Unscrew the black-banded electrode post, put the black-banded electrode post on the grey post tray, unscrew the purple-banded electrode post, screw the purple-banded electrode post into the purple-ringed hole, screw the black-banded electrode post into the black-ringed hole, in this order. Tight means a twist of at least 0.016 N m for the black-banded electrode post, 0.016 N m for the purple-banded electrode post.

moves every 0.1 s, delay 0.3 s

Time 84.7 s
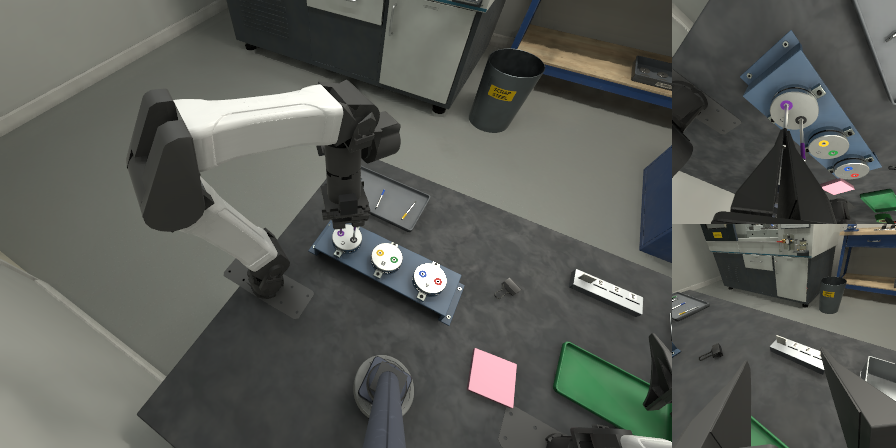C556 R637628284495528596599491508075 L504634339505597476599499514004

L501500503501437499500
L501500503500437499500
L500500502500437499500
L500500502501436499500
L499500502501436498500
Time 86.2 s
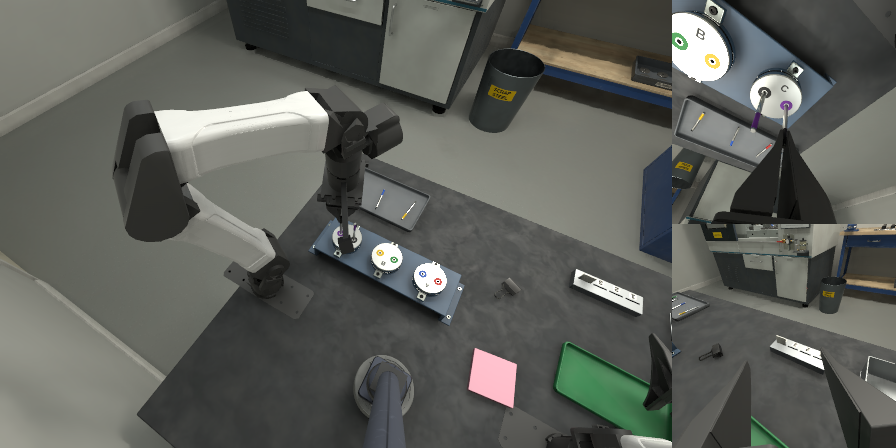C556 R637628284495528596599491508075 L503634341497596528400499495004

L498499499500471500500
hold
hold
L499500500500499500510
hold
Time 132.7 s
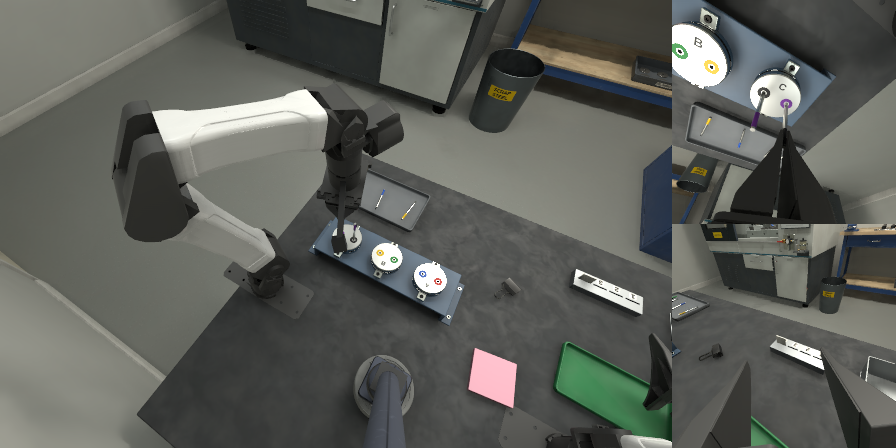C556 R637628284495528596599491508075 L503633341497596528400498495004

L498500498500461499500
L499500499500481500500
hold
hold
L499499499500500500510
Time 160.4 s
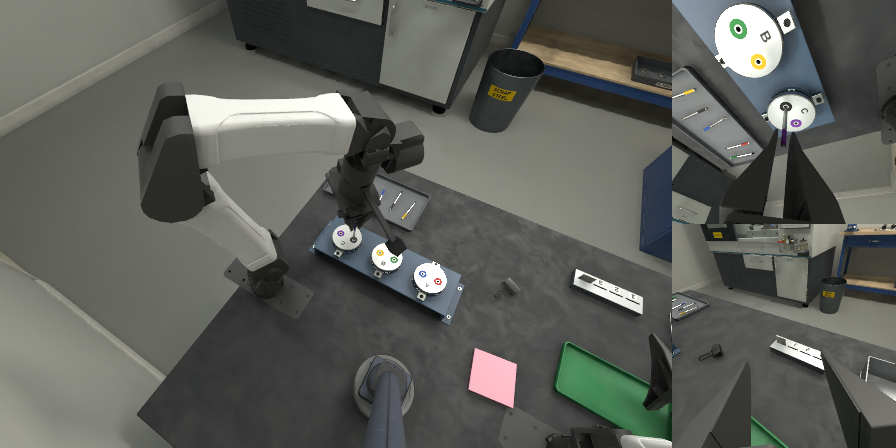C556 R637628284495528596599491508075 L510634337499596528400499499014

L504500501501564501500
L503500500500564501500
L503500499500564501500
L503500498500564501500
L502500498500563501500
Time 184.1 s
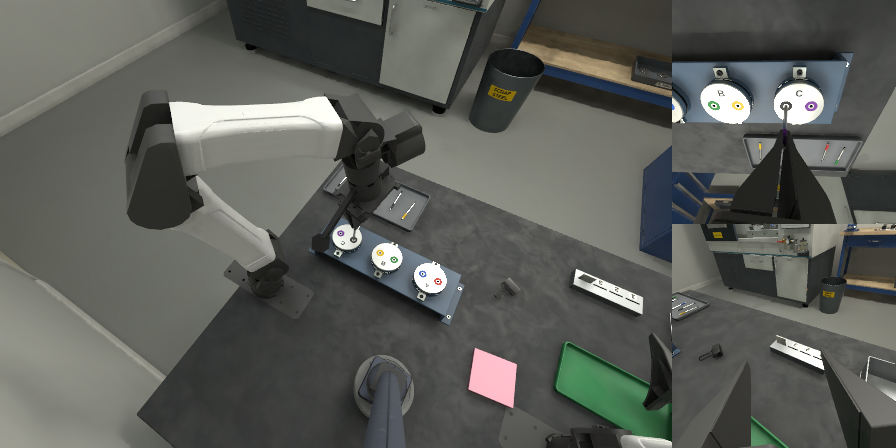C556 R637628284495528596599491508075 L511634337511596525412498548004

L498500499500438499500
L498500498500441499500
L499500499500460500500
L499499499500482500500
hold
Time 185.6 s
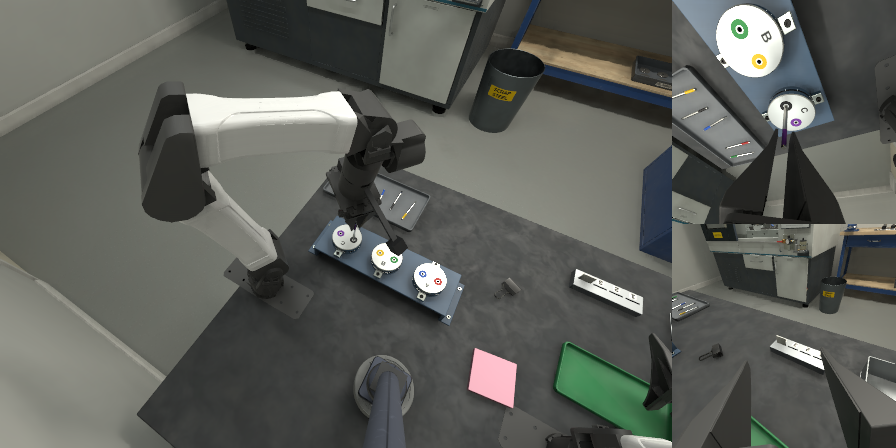C556 R637628284495528596599491508075 L510633337498596528400499499014

L503500500500563501500
L503500500500563500500
L503500499500564501500
L503500499500564501500
L502500498500564501500
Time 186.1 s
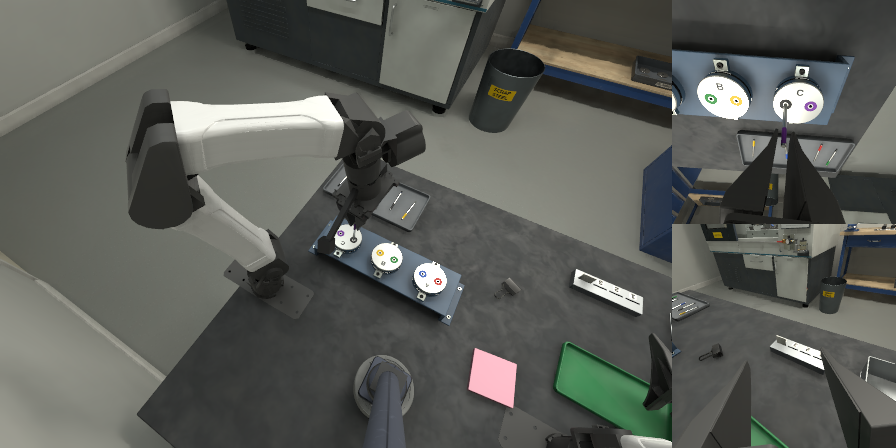C556 R637628284495528596599491508075 L511633337521596516449497586014

L502500498499563501500
L501500497499563501500
L501500497499563501500
L500500496499563501500
L499500496499564501500
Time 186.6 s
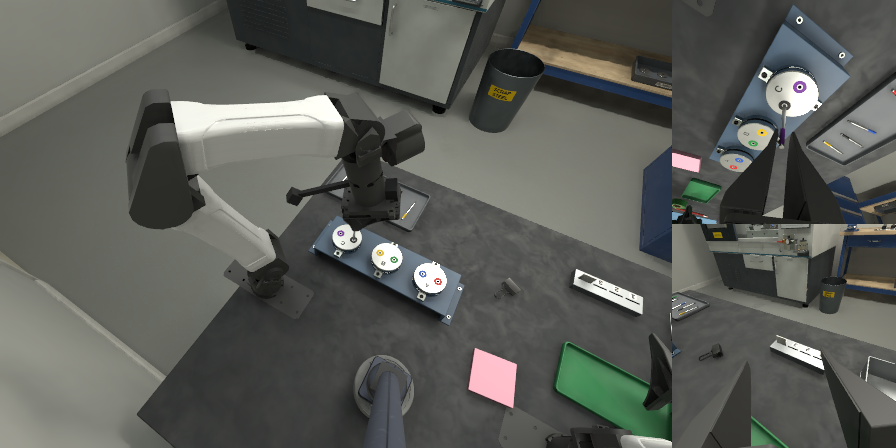C556 R637628284495528596599491508075 L512634337524597493540497592014

L498500496499564501500
L498500497499560501496
L499499498499540500500
L499499499500518500497
L499500500500505500500
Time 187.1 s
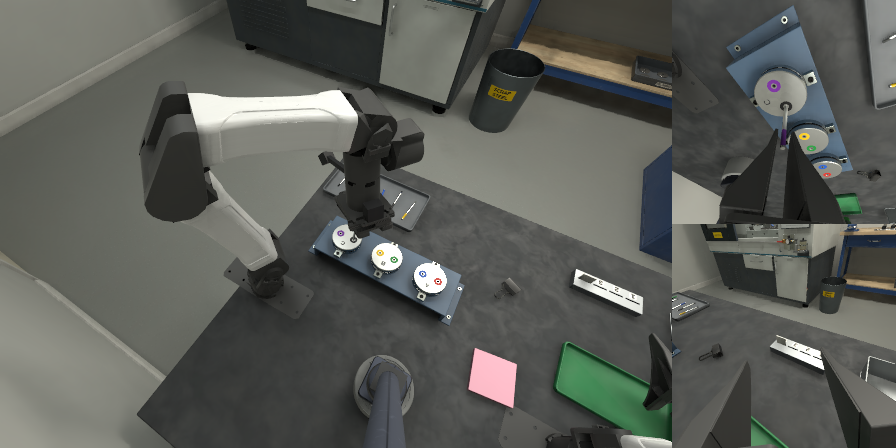C556 R637628284495528596599491508075 L512634335504597476599499512010

L500500501500501500497
hold
L501500501500496500500
L502500501501476499500
L503500502501454499500
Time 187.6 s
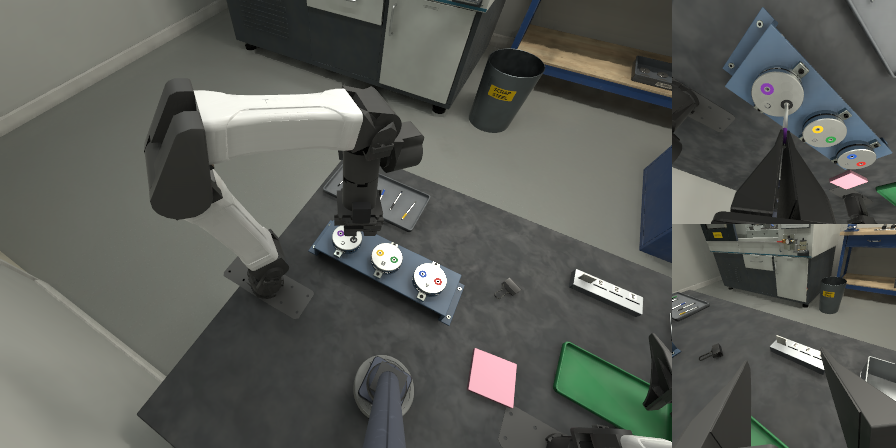C556 R637628284495528596599491508075 L511634335500597475600499497004

L502500503501441499504
L502500504501437499500
L502500504501436499500
L501500503501436499500
L501500503501436499500
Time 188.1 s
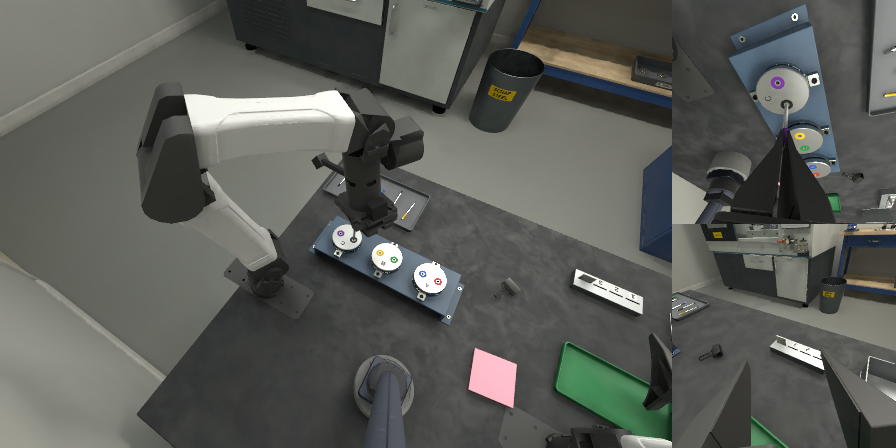C556 R637628284495528596599491508075 L512633335517597481579498561004

L500500503501436498500
L500500503500437498500
L499500502500437498500
L499500501500436498500
L498500501500437499500
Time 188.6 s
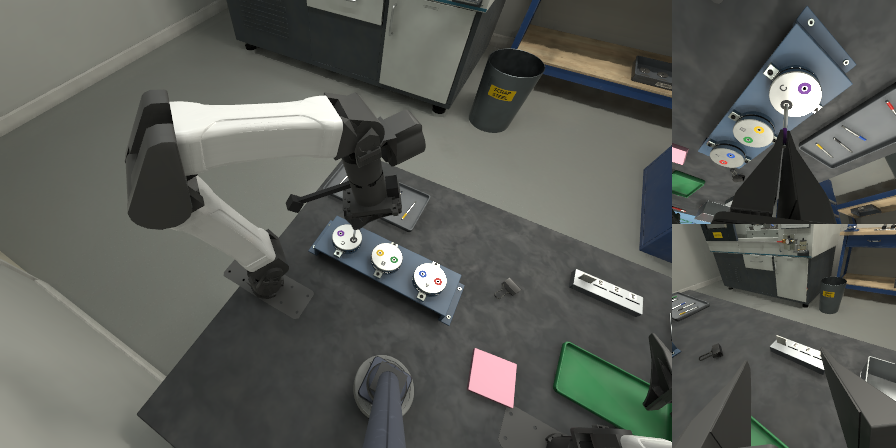C556 R637628284495528596599491508075 L512633337525597506487497599004

L498500501500436499500
L498500500501437499500
L497500499501437499500
L497500499501437499500
L498500498500437499500
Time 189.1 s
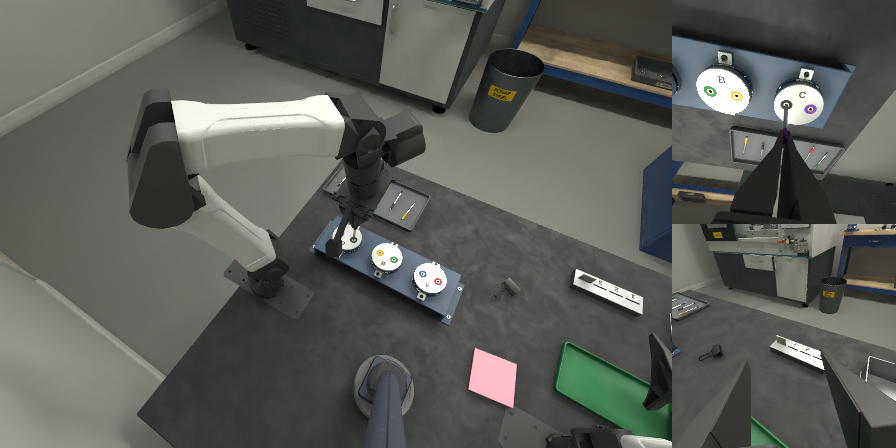C556 R637628284495528596599491508075 L511633337508596526407498538004

L498500498500441499500
L499500498500460499500
hold
L500500499500495500500
hold
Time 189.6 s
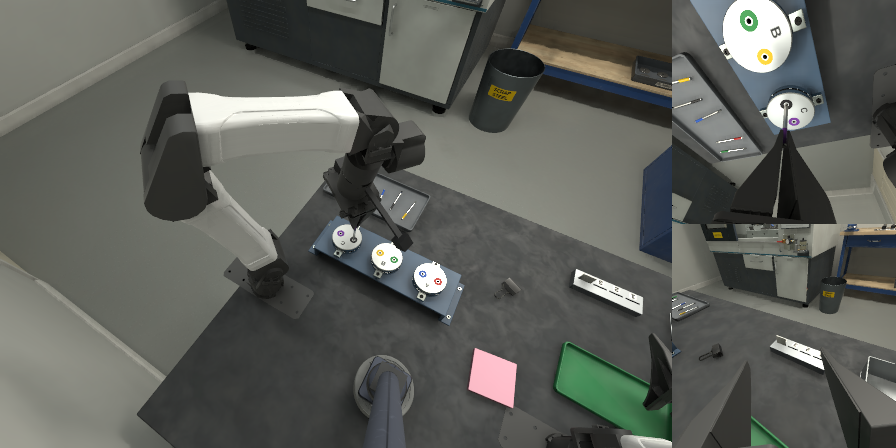C556 R637628284495528596599491508075 L510633336485596524414500448004

hold
L500500500500500500510
hold
hold
L500500499
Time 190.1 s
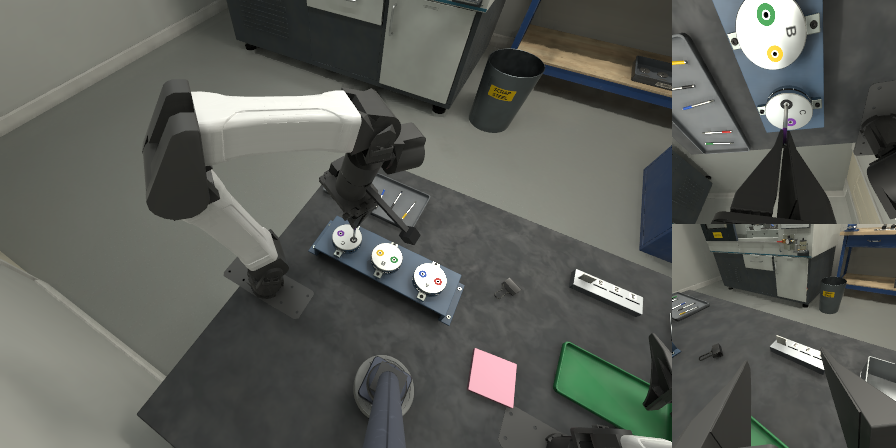C556 R637628284495528596599491508075 L510633336484596523417500445011

L500500500500504500500
L501500501500523500500
L501500502500545501500
L502500503500558501500
L502500504500563501500
L503500503500563501500
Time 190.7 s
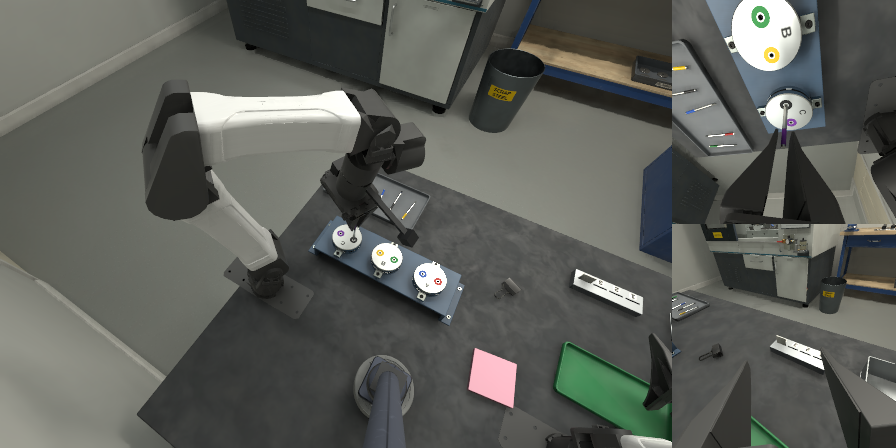C556 R637628284495528596599491508075 L510633336489596525408500460014

L503500501500563501500
L504500500500563501500
L503500500500563501500
L503500500500564501500
L503500499499564501500
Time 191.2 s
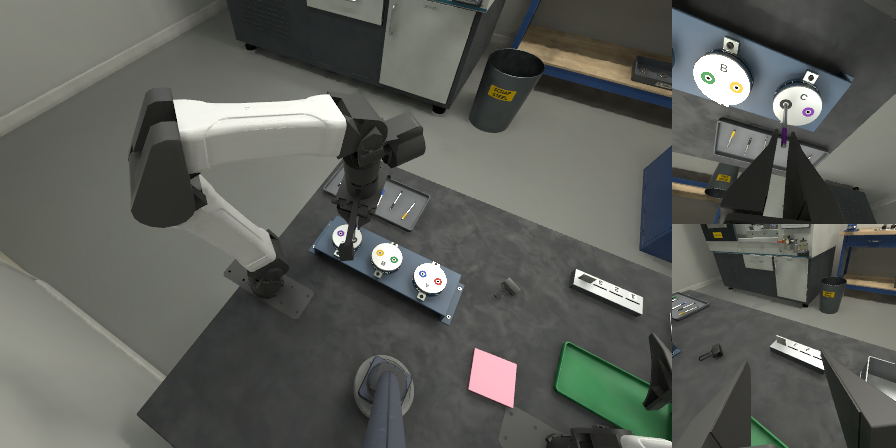C556 R637628284495528596599491508075 L511633337514596524419497558014

L503500498499564501500
L502500497499564500500
L501500497500564500500
L500500497500563501500
L499500497499564501500
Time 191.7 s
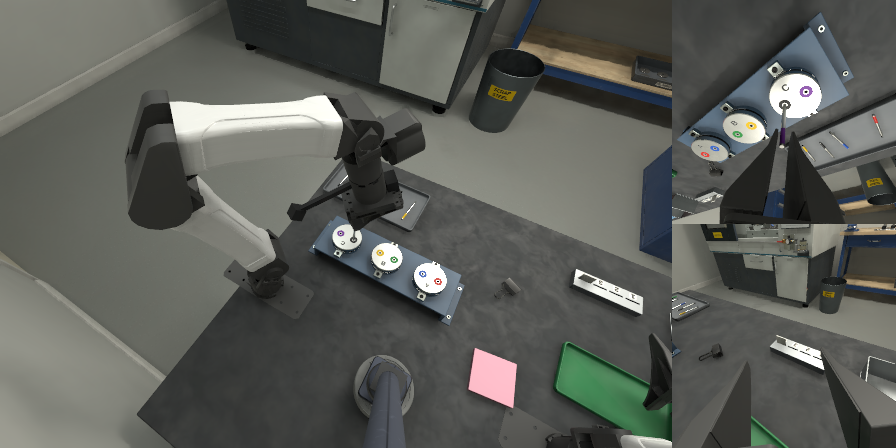C556 R637628284495528596599491508075 L512633337525597501509497600014

L499500496499563501500
L498500496499563501500
L498500497499559501496
L499500498499541501500
L499500499500519500497
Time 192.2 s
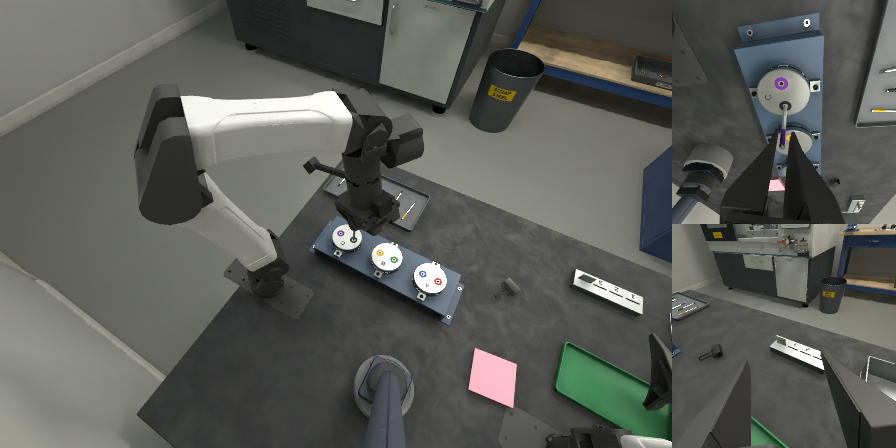C556 R637628284495528596599491508075 L512634336510597478595498532014

hold
L500499501500501500497
hold
L501500501500497500500
L502500501501477499504
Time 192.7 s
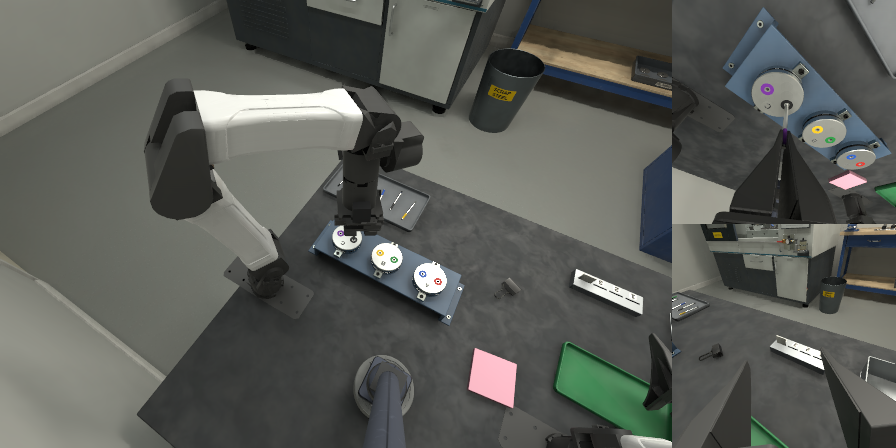C556 R637628284495528596599491508075 L511634335500597475600499497004

L502500502501454499500
L502500503501440499500
L502499503501437499500
L502499503501436499500
L501499503501437499500
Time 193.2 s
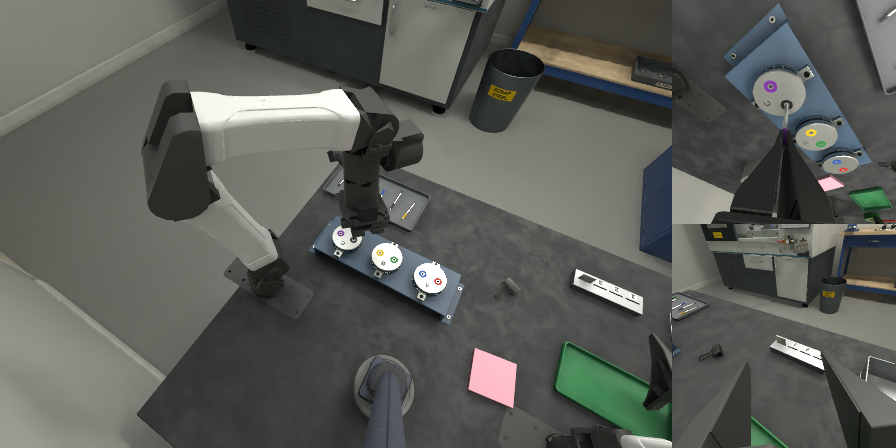C556 R637628284495528596599491508075 L512634335512597478590498543004

L501499503501436498500
L501499503501437498500
L500499503500436498500
L500499502500435498500
L499499501501435498500
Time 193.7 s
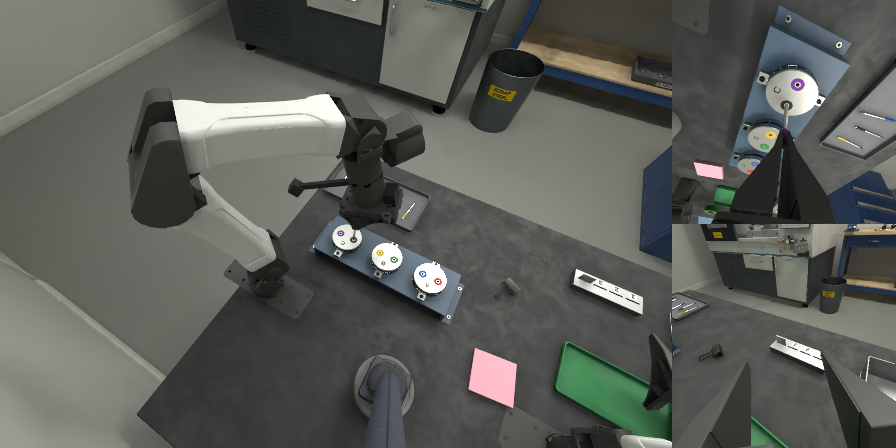C556 R637628284495528596599491508075 L512633336525597498519497598004

L498499501501436498500
L498499501501436498500
L498499500500437499500
L498500500500436499500
L498500499501436499500
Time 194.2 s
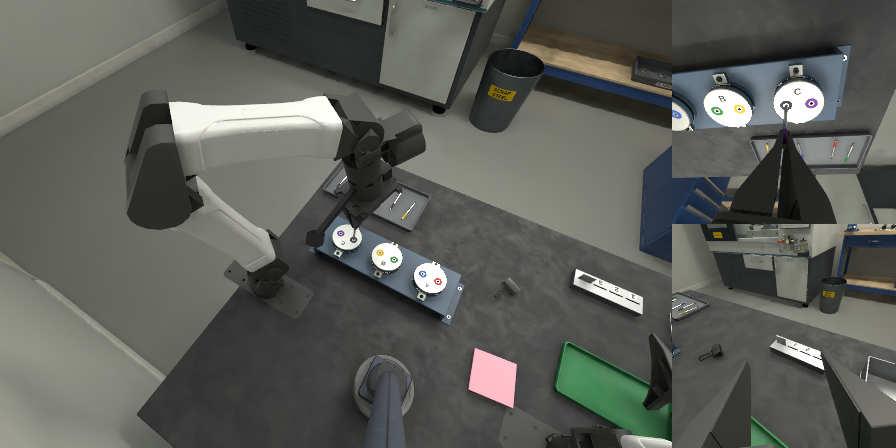C556 R637628284495528596599491508075 L511633337516596522424497565004

L498500498501437499500
L498500498501441499500
L499500498500460499500
L499499499
L500499500500495500500
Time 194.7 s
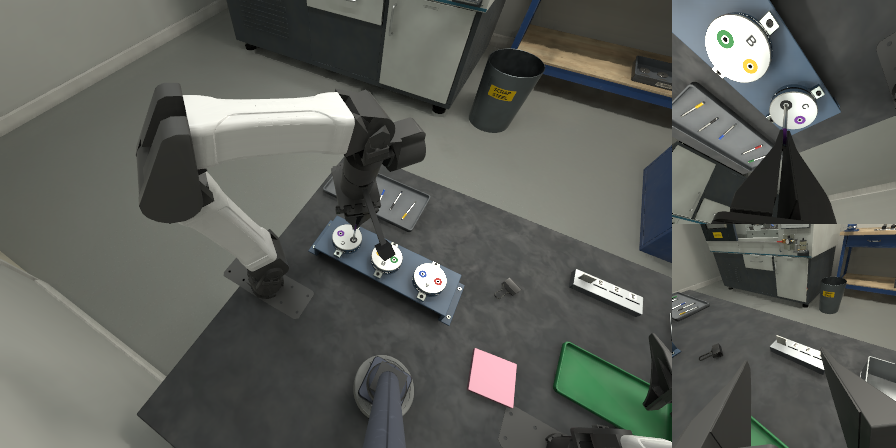C556 R637628284495528596599491508075 L510633336490596526405499467004

hold
hold
L500500499500499500510
hold
hold
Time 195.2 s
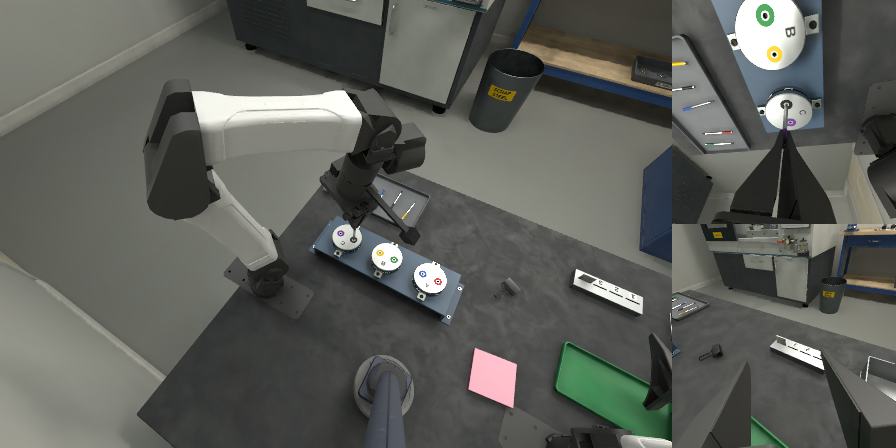C556 R637628284495528596599491508075 L510633336484596523416499445004

hold
L500499500500504500500
L500500502500523500500
L501500503500545500500
L502500504500559501500
L502500503500562501500
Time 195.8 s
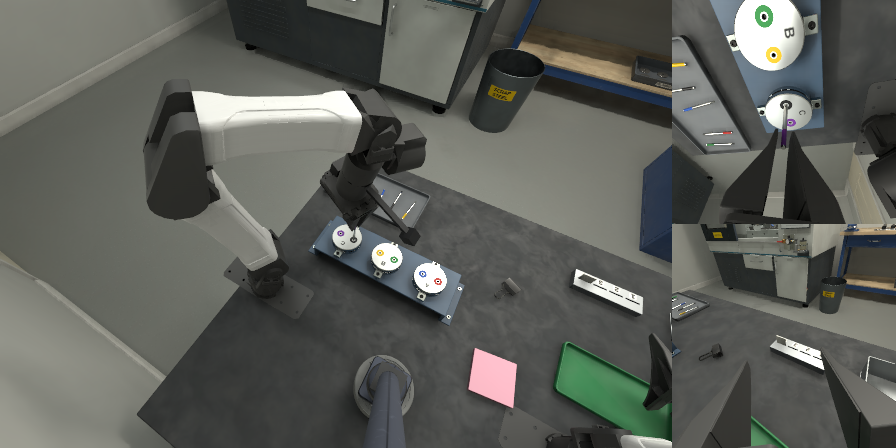C556 R637628284495528596599491508075 L510633336489596525408500461014

L503499502500563501500
L503500501500564501500
L504500501500563501500
L503500500500564501500
L503500499500563501500
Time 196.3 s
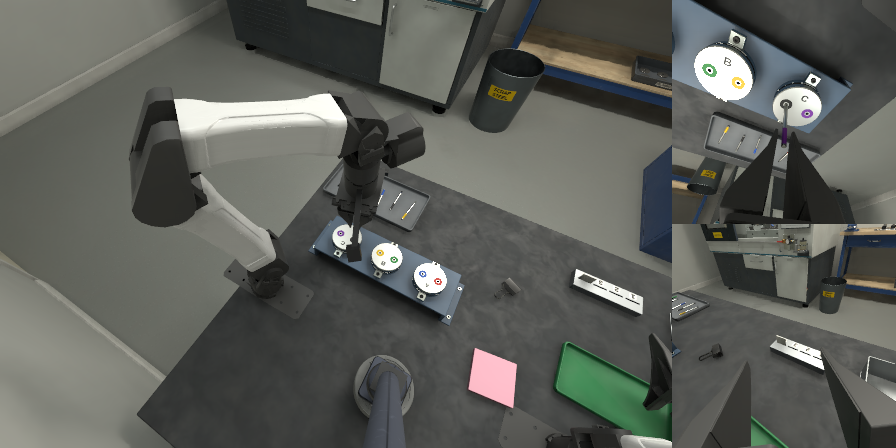C556 R637628284495528596599491508075 L511633337511596525413498549014

L502500498500563501500
L502500498499563501500
L502500498499564501500
L501500497499564501500
L500500497499563501500
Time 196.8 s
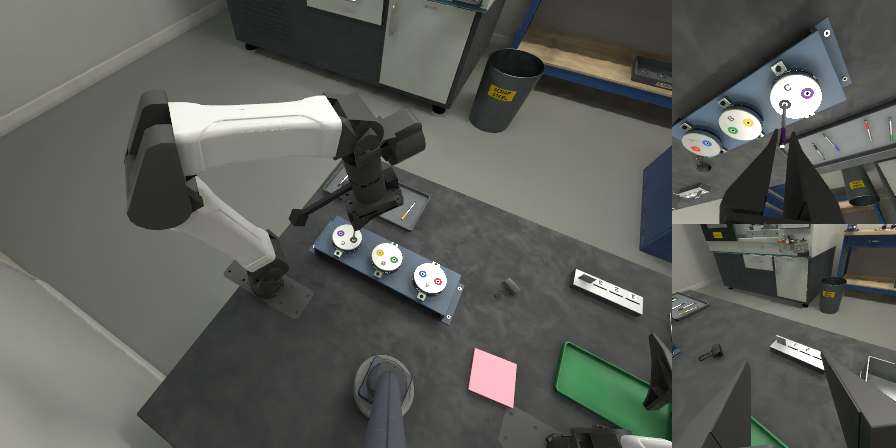C556 R637628284495528596599491508075 L512633337525597504499497600014

L499500496499563501500
L499500496499564500500
L498500497499564500500
L498500497499561501496
L499500498499541501500
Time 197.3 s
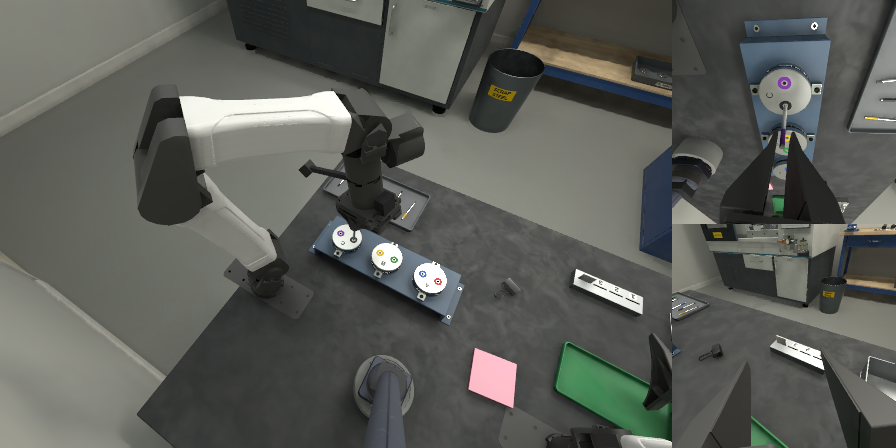C556 R637628284495528596599491508075 L512633336514597480586498551014

L499500499500519500497
hold
L500499501500501500497
hold
L501500501500496500500
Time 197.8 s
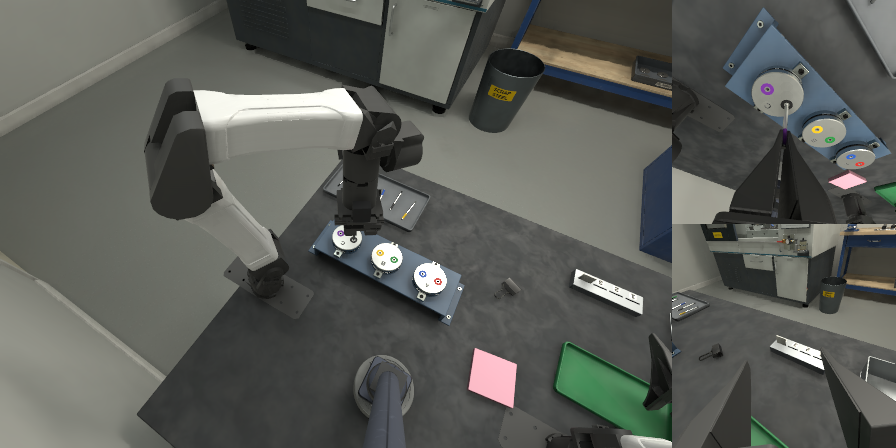C556 R637628284495528596599491508075 L511633335501597475600499496005

L502500501501476499500
L502500502501454499500
L502500503501440499504
L502500503501437499500
L502500503501437499500
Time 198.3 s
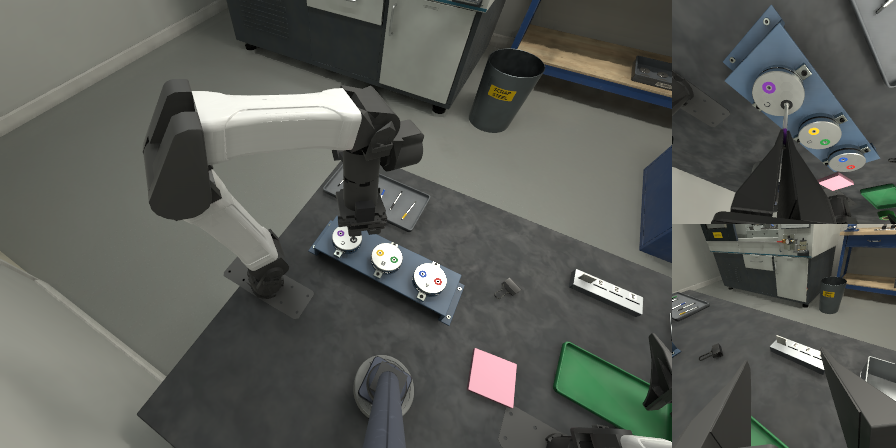C556 R637628284495528596599491508075 L512633335508597476597498524004

L502500503501436499500
L501500503500437499500
L501500503500437498500
L501500502501437498500
L500500502501436498500
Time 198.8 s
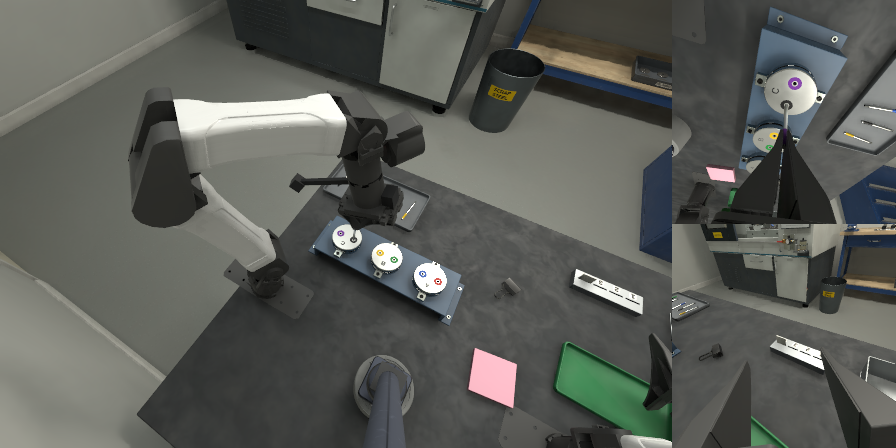C556 R637628284495528596599491508075 L512633336525597498518497598004

L499500502501436498500
L499500501500436498500
L498500501500436498500
L498500500501437499500
L498500499501437499500
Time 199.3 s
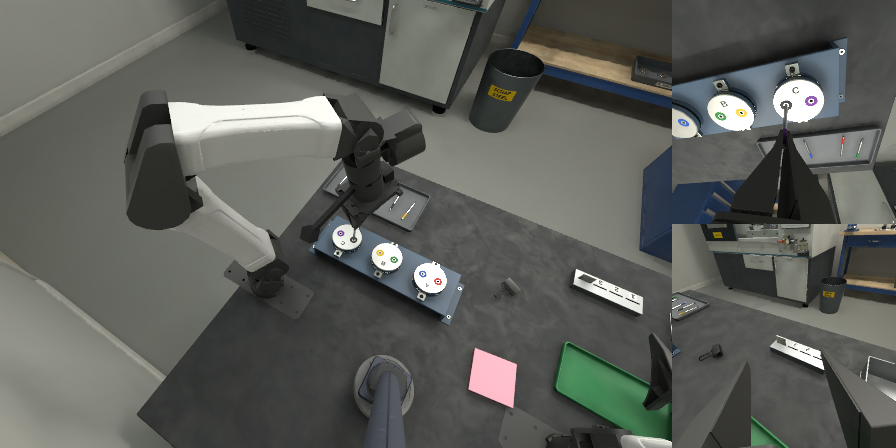C556 R637628284495528596599491508075 L511633337518596520431497572004

L498500499501437499500
L498500498500437499500
L498500498500440499500
L498500499500461499500
L499500499500482500500
